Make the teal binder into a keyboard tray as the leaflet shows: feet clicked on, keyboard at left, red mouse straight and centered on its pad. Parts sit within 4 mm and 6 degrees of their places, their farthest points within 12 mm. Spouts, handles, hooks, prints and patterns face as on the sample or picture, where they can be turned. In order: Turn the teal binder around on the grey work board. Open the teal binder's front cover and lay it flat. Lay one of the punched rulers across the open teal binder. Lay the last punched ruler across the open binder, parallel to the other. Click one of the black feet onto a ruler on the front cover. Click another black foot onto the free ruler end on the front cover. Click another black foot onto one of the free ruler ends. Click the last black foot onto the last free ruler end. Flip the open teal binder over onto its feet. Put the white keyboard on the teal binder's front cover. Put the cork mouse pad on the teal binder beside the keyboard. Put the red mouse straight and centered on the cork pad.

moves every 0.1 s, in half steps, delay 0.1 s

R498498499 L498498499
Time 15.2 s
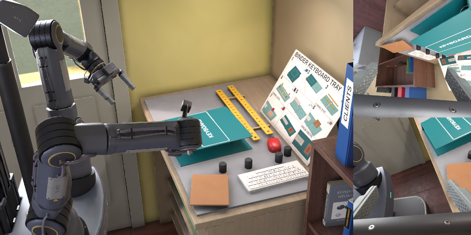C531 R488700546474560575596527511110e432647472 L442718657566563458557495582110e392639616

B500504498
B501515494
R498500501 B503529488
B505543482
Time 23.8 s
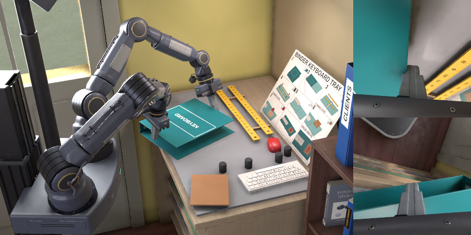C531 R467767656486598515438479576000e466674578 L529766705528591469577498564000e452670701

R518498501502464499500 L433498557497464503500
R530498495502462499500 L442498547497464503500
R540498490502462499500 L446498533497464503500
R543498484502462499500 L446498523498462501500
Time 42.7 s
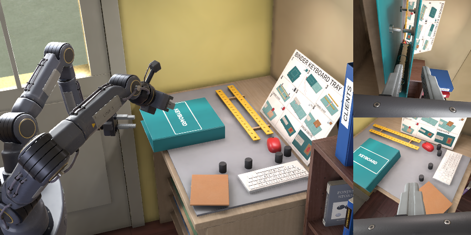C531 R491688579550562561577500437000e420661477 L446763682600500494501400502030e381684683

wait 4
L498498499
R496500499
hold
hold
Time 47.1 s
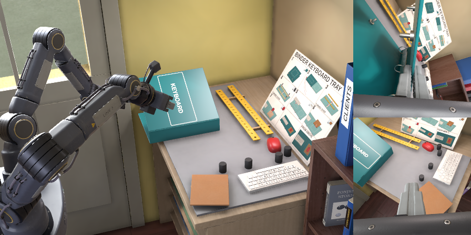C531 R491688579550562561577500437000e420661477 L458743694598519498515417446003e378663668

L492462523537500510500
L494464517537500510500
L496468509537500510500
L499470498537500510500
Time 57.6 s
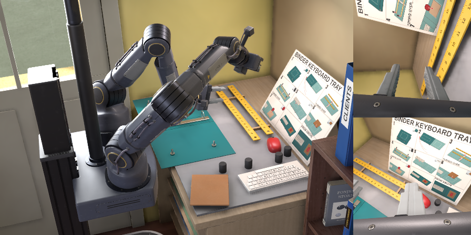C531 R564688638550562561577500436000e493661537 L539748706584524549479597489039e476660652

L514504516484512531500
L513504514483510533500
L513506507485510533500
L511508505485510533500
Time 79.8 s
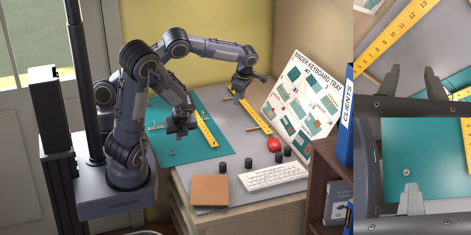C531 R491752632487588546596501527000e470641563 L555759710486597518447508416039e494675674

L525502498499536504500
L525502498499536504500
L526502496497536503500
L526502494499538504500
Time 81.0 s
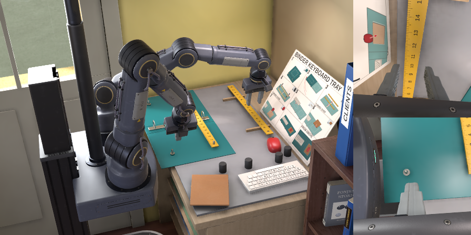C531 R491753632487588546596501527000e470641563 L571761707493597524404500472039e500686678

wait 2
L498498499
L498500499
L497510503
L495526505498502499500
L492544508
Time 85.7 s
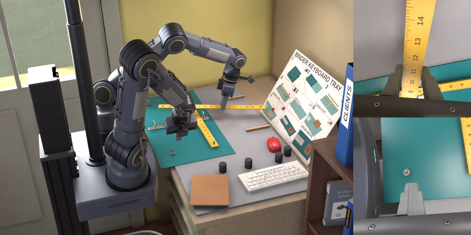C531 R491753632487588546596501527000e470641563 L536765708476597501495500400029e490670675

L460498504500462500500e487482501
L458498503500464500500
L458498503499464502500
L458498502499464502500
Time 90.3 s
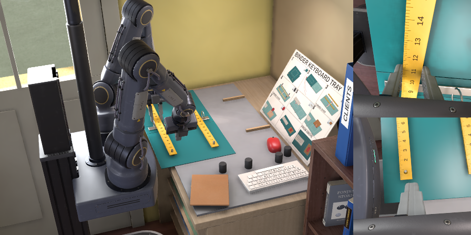C531 R491753632487588545596501527000e470641563 L467775703506597477596500528029e460647684

hold
hold
L498498499500500500510
hold
hold
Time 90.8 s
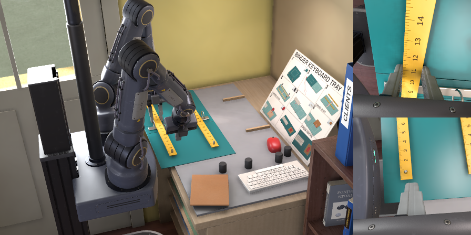C531 R491753632487588545596501527000e470641563 L467775703506597477596500528029e460647685

hold
hold
hold
R507500496500506500540 L499486498
R520502489500512500540 L499468498
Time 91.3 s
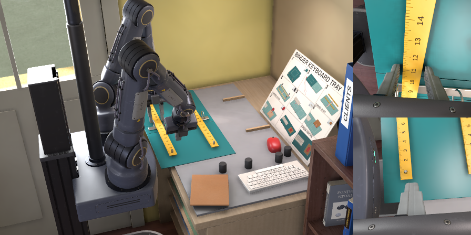C531 R491753632487588545596501527000e470641563 L467775703506597477596500528039e460647685

R537506477498520499540 L498446499e461478444
R554510469498528499540 L498432499e454478430
R563510465498532499530 L501440498e462484440
R563510465499532498500 L500460500
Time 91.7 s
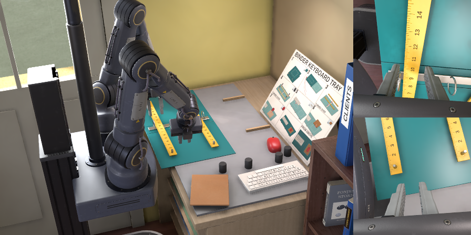C531 R499754628493588546599501513029e471642563 L467765703507597477596500528039e452643674

R563512465499534498500 L498480501
R563512463498534499500
R563512463498534499500
R563512463496534499500
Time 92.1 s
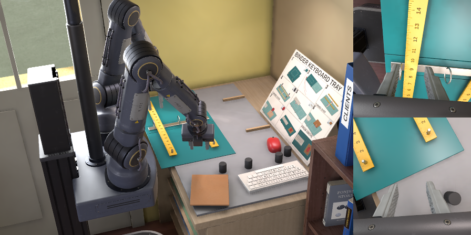C531 R511756621503589546600501492044e473642563 L467760703506597477596500528039e449642669

R561510464496532499500
R559510466498530499500 L498498499
R544508472498524499500
R527504482499516498500
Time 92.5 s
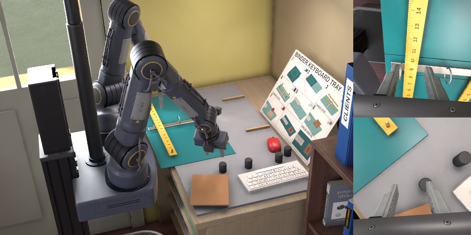C531 R525759613514590542595500468044e478643565 L467760703506597477596500528039e449642669

R512500493
R503500497500502500500
hold
hold
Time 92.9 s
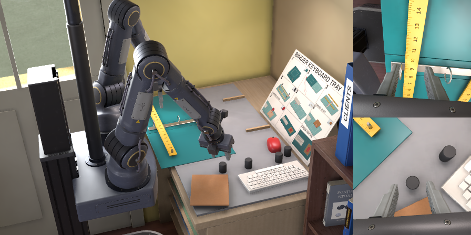C531 R530760610518590540591500459044e479643566 L467760703506597477596500528039e449642669

hold
hold
R498498501
hold
R498498501
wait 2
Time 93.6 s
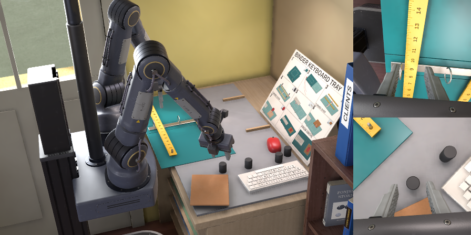C531 R530760610518590540591500459044e479643566 L467760703506597477596500528039e449642669

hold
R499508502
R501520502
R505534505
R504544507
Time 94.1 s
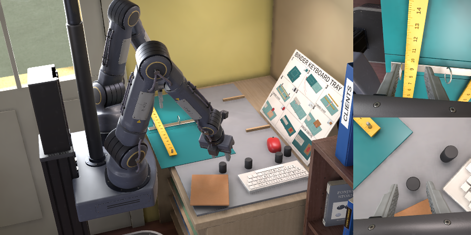C531 R530762611518590540591500459044e481644567 L467760703506597477596500528039e449642669

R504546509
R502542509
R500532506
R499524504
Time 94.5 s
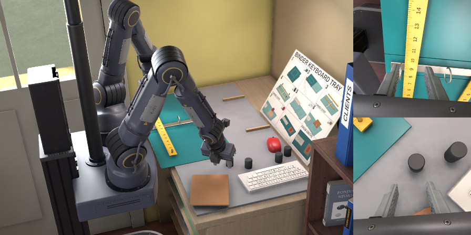C531 R532770612518590540591500459044e492649567 L467760703506597477596500528039e449642669

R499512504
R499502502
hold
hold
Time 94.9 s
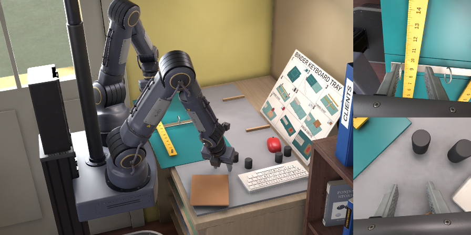C531 R532775613518590540591500459044e496652566 L467760703506597477596500528039e449642669

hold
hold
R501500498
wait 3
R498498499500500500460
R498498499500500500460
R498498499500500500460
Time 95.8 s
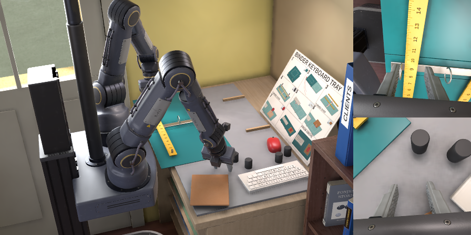C531 R532775613518590540591500459044e496652566 L467760703506597477596500528039e449642669

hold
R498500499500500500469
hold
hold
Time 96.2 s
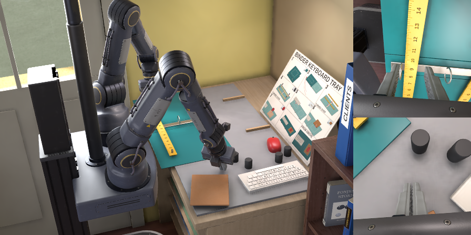C531 R532775613518590540591500459000e496652566 L467760703506597477596500528039e449642669

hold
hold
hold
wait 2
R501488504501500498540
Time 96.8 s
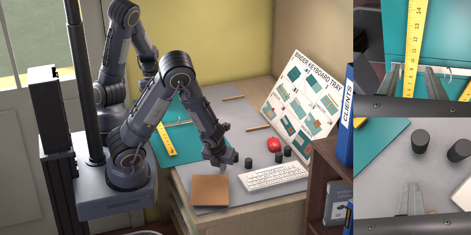C531 R532775613518590540591500459000e496652566 L467760703506597477596500528039e449642669

R504474509501500498540
R512452518500500500540
R522438528502500501540
R535442542502500499535
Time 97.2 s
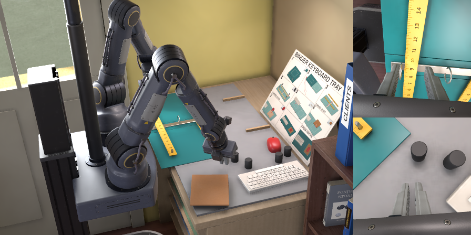C531 R534768616518590540591500459016e491649570 L467760703506597477596500528039e449642669

R541458550
R535474542
R522484526502500499500
R510494511
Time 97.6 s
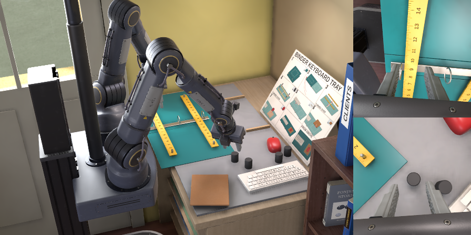C531 R542760625519589541591500459043e487646578 L467760703506597477596501528039e449642669

R501498502
R498498499500500500500
R498498499
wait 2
R499508502
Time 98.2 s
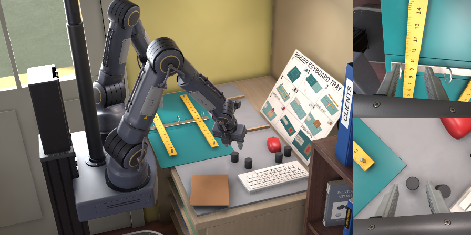C531 R543760626519589542591500459043e488646579 L467760703506597477596500528039e449642669

R501520504
R502536507
R504546509
R504546509
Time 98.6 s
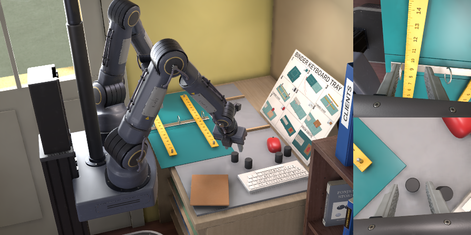C531 R543764627519589542591500459043e492649580 L467760703506597477596500528039e449642669

R502540507500500500500
R500532506
R501524504
R499512502
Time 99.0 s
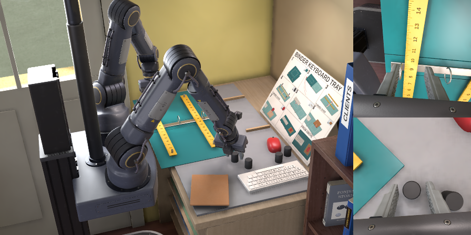C531 R544773629519589542591500459043e500654580 L467760703506597477596500528039e449642669

hold
R498498499
hold
R500500500500500500460
R498500499500500500460
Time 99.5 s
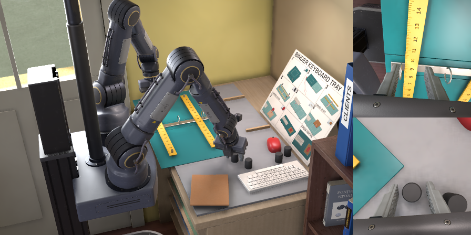C531 R544775629519589542591500459043e502655580 L467760703506597477596500528039e449642669

R498498499500500500460
R498498499500500500460
hold
hold
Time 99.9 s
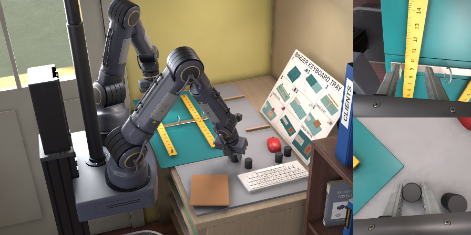C531 R544775629519589542591500459027e502655580 L467760703506597477596500528039e449642669

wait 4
R498490499
R498478499
R498460499
R496446501
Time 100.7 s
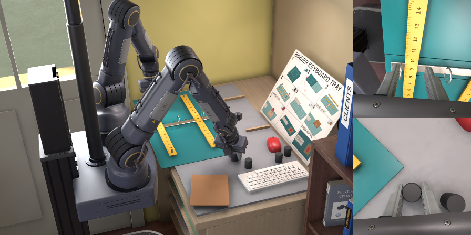C531 R544773629519589542591500459027e500654581 L467760703506597477596500528039e449642669

R485438519
R469440541
R453462562
R443486574
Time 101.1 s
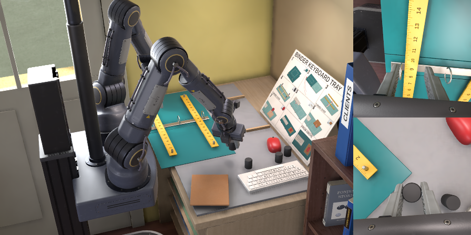C531 R541761633519589542591500459027e489647584 L467760703506597477596501528039e449642669

R441500578
R443504574
R457518555
R472532536
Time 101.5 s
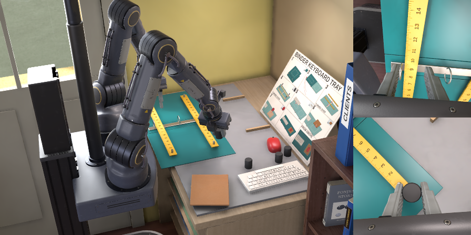C531 R531760647519589541591500459027e481646595 L467760703506597477596501528039e449642669

R488532515
R495522503
hold
R499502498
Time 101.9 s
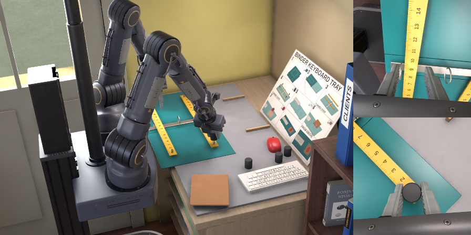C531 R526766654519589541591500459027e485648599 L467760703506597477596500528039e449642669

hold
hold
hold
R498500499
R499506498
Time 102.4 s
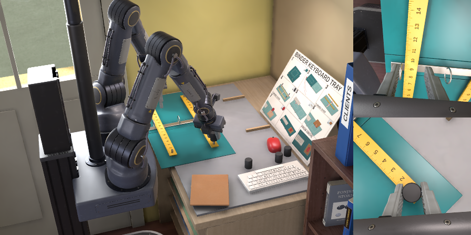C531 R526767654519589541591500459027e486649599 L467760703506597477596500528039e449642669

R499510498
R499510498
R499510498
R499510498
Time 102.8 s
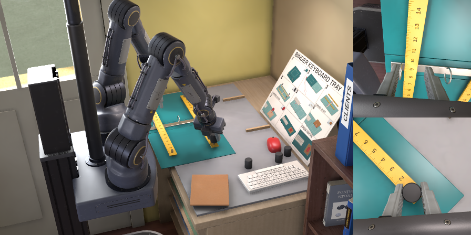C531 R526769654519589542591500459027e488650598 L467760703506597477596500528039e449642669

R498510499
R498510499
R498510499
R499512498
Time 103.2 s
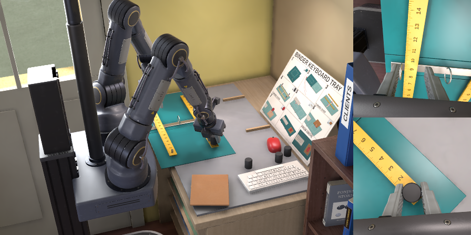C531 R526771654519589542591500459027e491651598 L467760703506597477596500528039e449642669

R499518498
R499524498
R499528498
R499532498
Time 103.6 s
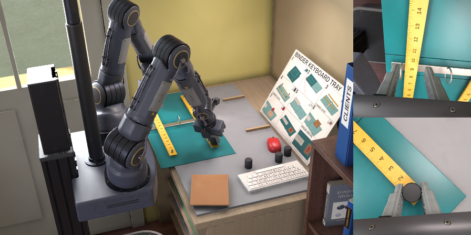C531 R526771654519588543591500459027e492651597 L467760703506597477596500528039e449642669

R497538497
R497538497
R497538497
R497538497
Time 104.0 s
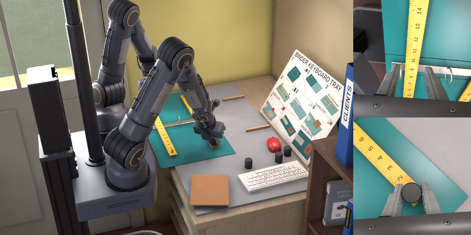C531 R526773654520588543591500458028e495653596 L467760703506597477596500528039e449642669

R500500500499500502500
R499500498498500501500
hold
hold
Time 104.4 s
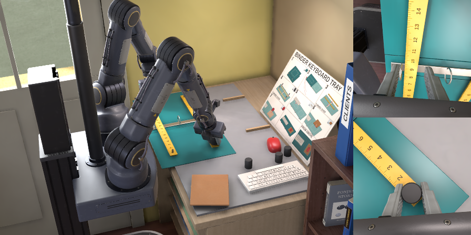C531 R526773654519588543591500459027e495653596 L467760703506597477596501528039e449642669

hold
hold
R497500497498500501517
hold
R497500497
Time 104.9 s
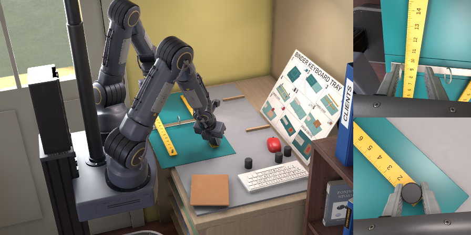C531 R526773654519589542591500458027e494653597 L467760703506597477596500528039e449642669

hold
hold
hold
hold
hold
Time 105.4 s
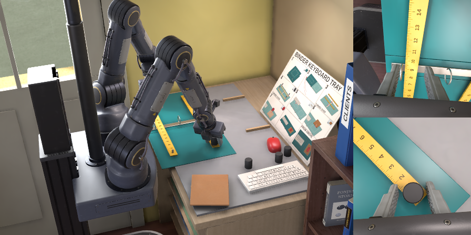C531 R526773654519589542591500459044e494653598 L467760703506597477596500528039e449642669

R498488499
R498472499
R501448496
R507432489498502501500
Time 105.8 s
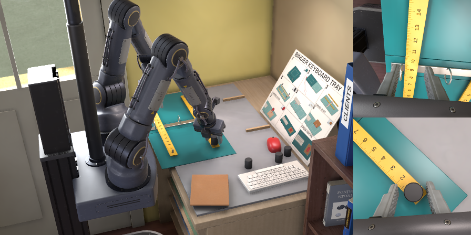C531 R526769654519589542591500458044e490651598 L467760703506597477596501528039e449642669

R526442463493512504500
R548462436488522507500
R562486419487526509500
R566500414487528511500
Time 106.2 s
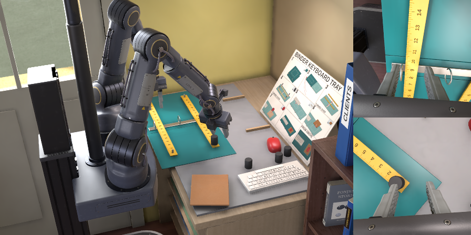C531 R532759646519591536587501451044e477645600 L467760703506597477596500528039e449642669

R564504411485530511500
R562504413485528509500
R558504420485526509500
R552504429487524509500
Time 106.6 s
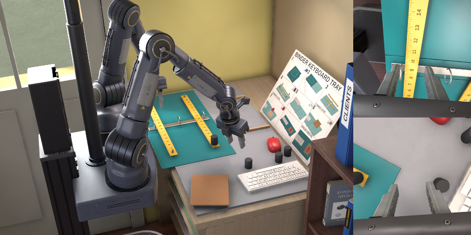C531 R545759628518596523575501434044e481648603 L467760703506597477596500528039e449642669

R536502449490516506500
R520500470495510503500
R508500486
hold
